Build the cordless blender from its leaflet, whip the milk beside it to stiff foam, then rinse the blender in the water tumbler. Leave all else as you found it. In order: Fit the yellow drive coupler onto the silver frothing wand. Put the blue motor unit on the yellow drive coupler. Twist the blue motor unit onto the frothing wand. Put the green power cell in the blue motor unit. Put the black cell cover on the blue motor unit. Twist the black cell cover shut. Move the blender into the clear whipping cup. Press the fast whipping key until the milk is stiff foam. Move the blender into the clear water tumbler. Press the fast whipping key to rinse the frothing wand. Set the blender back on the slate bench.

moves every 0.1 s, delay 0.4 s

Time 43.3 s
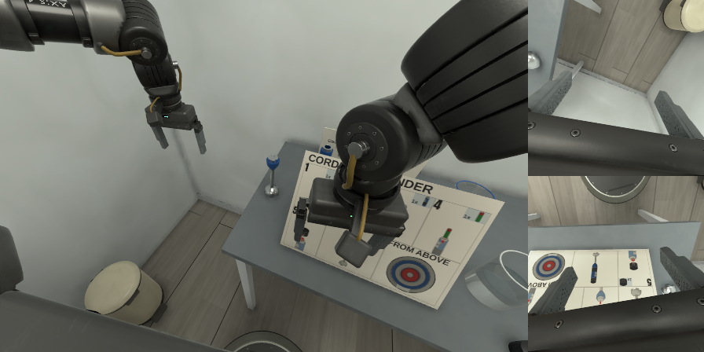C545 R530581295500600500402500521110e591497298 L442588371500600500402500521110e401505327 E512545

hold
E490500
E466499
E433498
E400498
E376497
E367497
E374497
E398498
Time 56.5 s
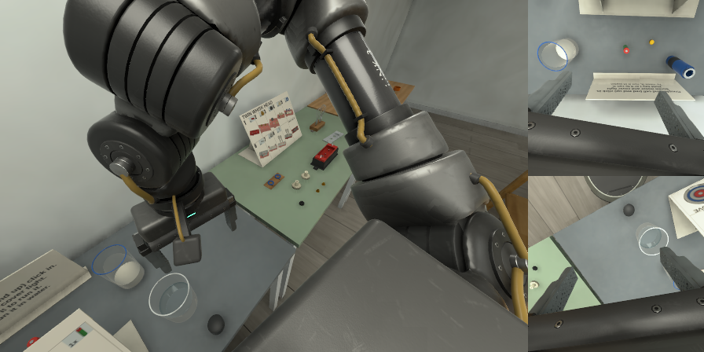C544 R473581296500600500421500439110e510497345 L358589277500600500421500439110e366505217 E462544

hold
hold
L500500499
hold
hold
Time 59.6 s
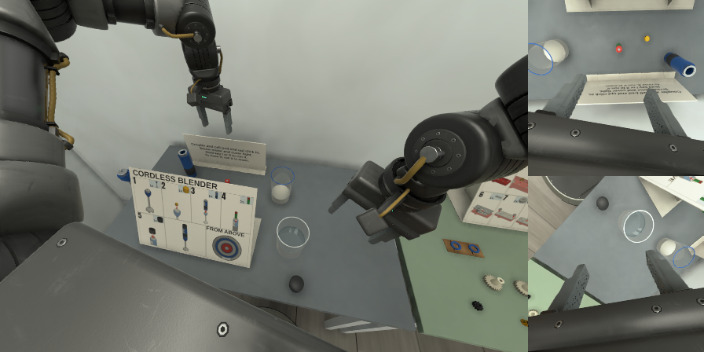C550 R542588300484598515429478567075e613508283 L462599386500600500411500546071e418511348 E522550

R514537540498534541500 L476559502501511500500e483544503
R515540540496531543500 L476559498500511500500e486540501
R516540539495528543500 L476557495500511500500
R514541534494522540500 L477558491500511499500e486539497
R512537529495517535500 L477557489501510499500
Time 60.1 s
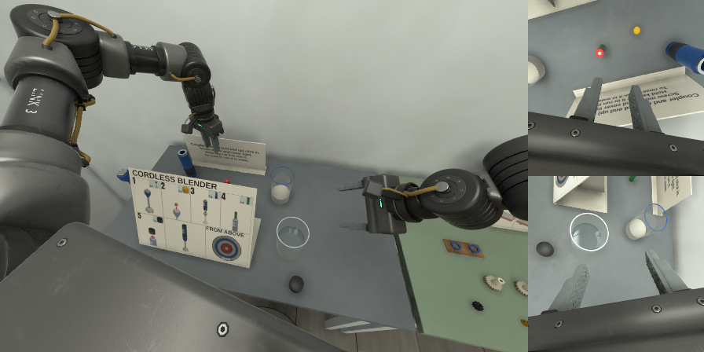C550 R547606320453576544508453588075e639548271 L451628393500600500422500563036e412533353 E522550

R508530520497511524500 L479553487501508500500
R504522511499506514500e492523492 L482546488501507500500
R502512504 L489535491
L494524494500502500500
L498512497500501500500
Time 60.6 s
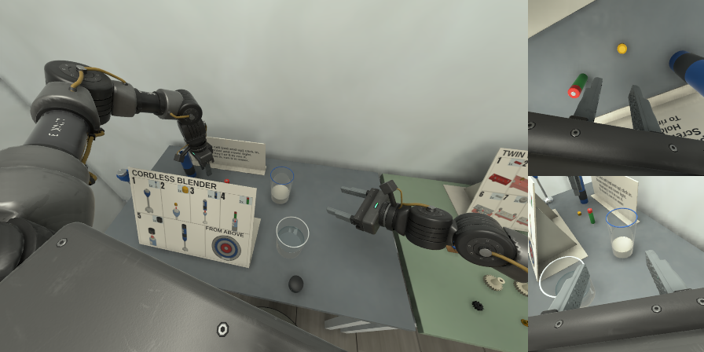C550 R554626338435542563566491575075e643587250 L439657390500600499436501577036e405553353 E522550

hold
L500500500
hold
hold
L501507500
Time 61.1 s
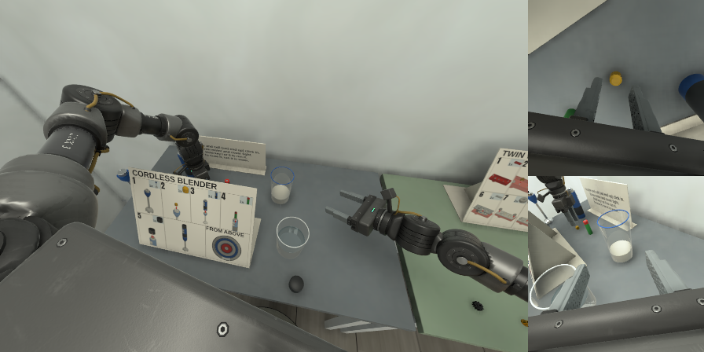C550 R555632340433535566570500571075e641593247 L434674386500600500441500581036e404563352 E522550

L501515500
L500518500
L500515500
L500509500
hold
hold
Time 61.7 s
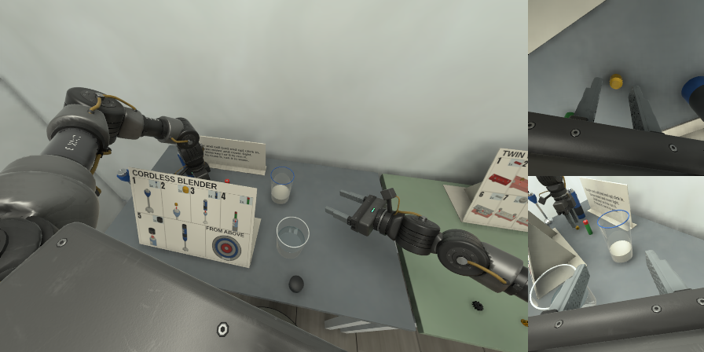C550 R555632340433535566570500571075e641593248 L434677386500600500441500581036e405565352 E522550

L500500500501500500464
hold
hold
hold
hold
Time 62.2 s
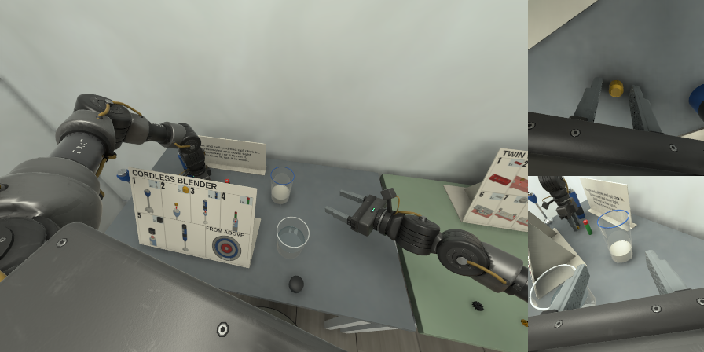C550 R555632340433535566570500571075e641593247 L434681386500600500441500581036e407568352 E522550

hold
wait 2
L499487500
L499472500
L496455502e485468497
L492444503499498500500
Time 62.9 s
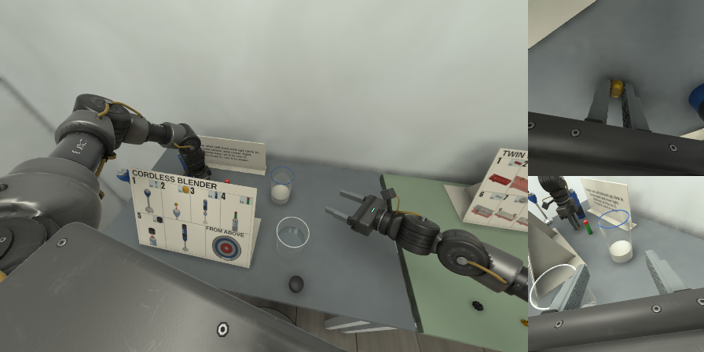C550 R555632340433535566570500571075e641593247 L434681386500600501441500581017e406568352 E522550

L483438506499496500500
L476438508499495500500
L466442509499493500500
L458447509500491500500e477473484
L449453507500489500500
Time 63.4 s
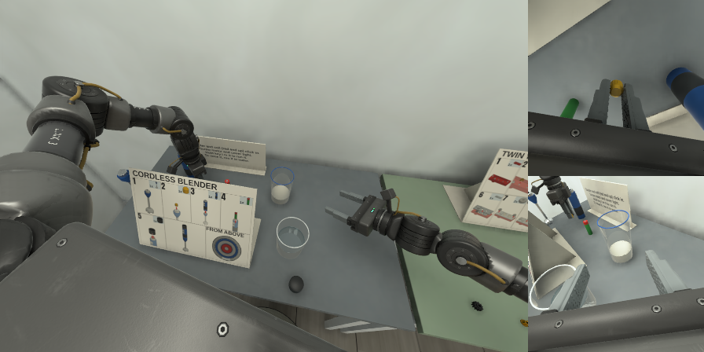C550 R555633340433535566570500571075e641593247 L432662387500600501440499580017e400557350 E522550

L444459503500488500500
L440469497499486501500
L436475492500485501500
L435485485500485501500
L437493478500485500500
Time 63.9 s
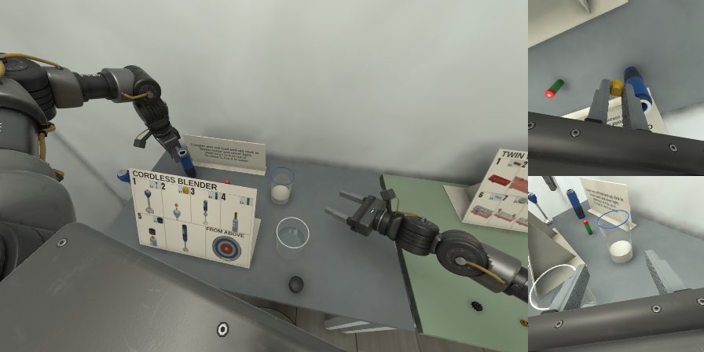C550 R555633340433535566570500571075e641593247 L412636391501600501429500570017e387543342 E522550

L442503472500486500500
L451510471500488501500
L466516477500492501500
L482516486500496501500
L493511493
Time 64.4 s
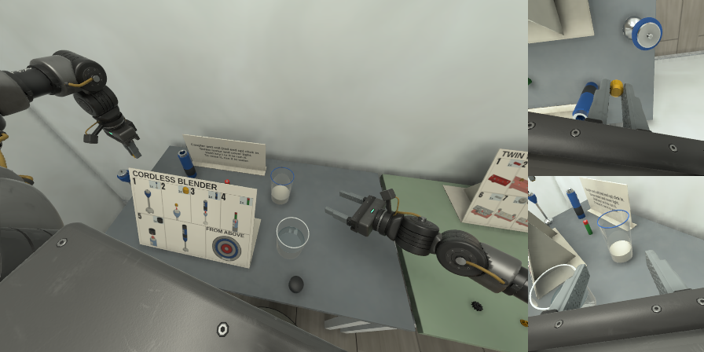C550 R555633340433535566570500571075e641593247 L381627384501600501413500550017e371543328 E522550

L499504498500499500500
hold
hold
hold
L500501500
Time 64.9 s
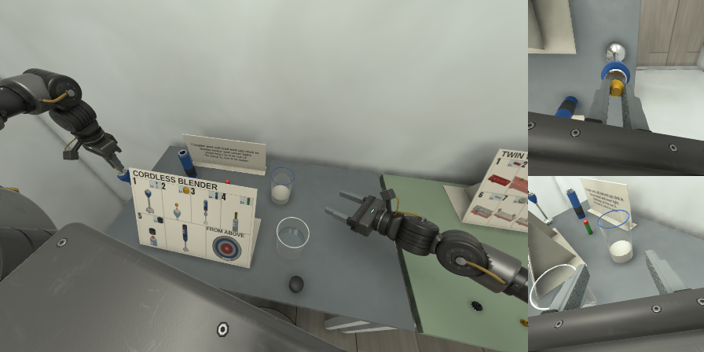C550 R555633340433535566570500571075e641593247 L368633376499600501409499541017e363548318 E522550

L500503500
L500505500
L500506500
L500506500
L500505500
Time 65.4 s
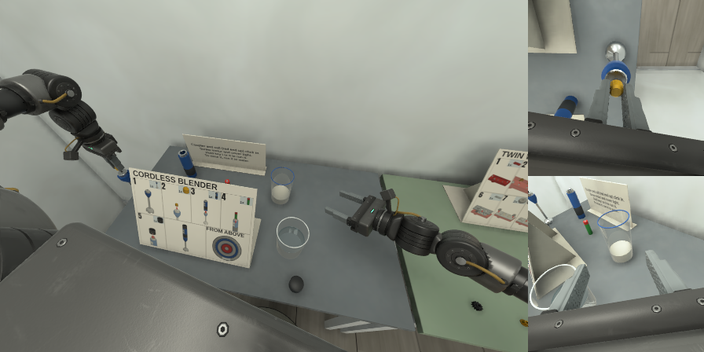C550 R555633340433535566570500571075e641593248 L368633376500600501409500541017e363548318 E522550

L500505500
L500506500
L500506500
L500504499
L500505499
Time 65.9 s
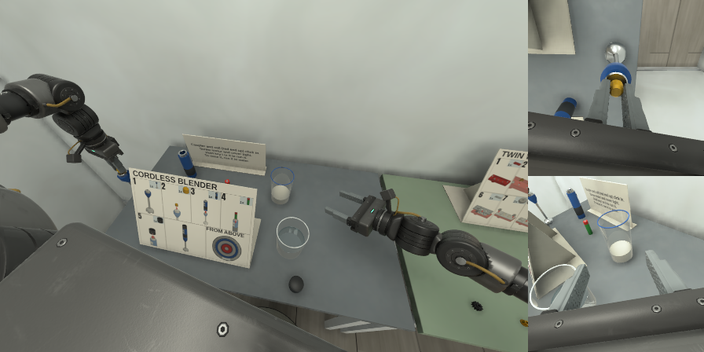C550 R555633340433535566570500571075e641593247 L368636376500600501409500541017e363549318 E522550

L499507500
L499508500499500500500
L499509500
hold
hold
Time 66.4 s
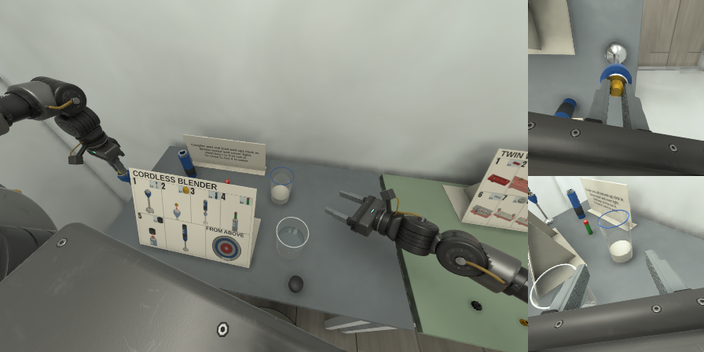C550 R555633340433534566570500571075e641594248 L368637377500600501409499541017e363549319 E522550

L499509500
hold
R499500502
L500504501
L502490504
L508473508500501500500
L521456512501503500500
L534449511500505500500e511473511
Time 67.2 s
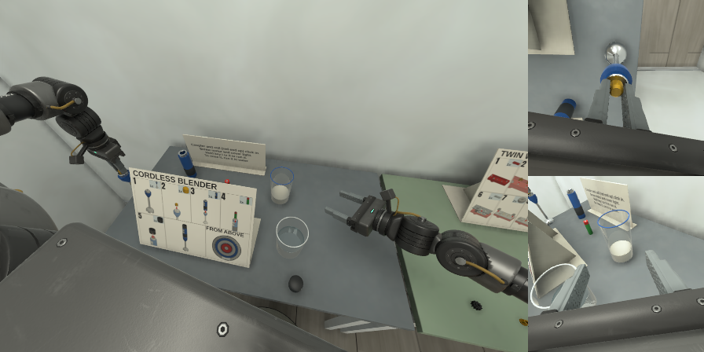C550 R555633341433534566570500571075e640594248 L368637377499600501409499541017e363549320 E522550

L545448508500507500500e516463515
L551450505500508501500e518457513
L556457501499509501500e520461513
L557462499499510500500e522464513
L560465496499511499500e523468513
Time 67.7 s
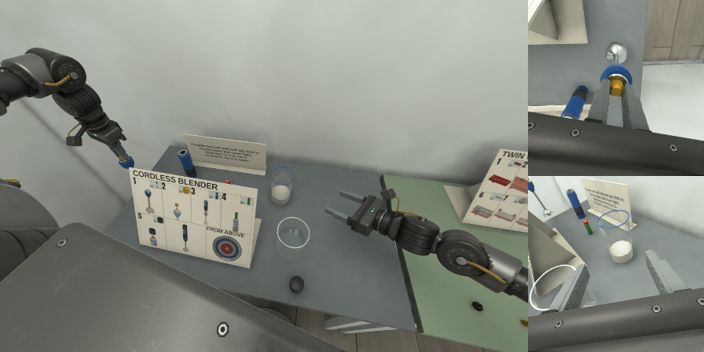C550 R555633340433535566570500571075e642593248 L378620381500600502411499545017e366543321 E522550

L563468494500512499500e525471513
L565471491500512499500e527473514
L567473490500513499500e531473515
L567475490499513499500e537468514
L567479489499513499500e541468513
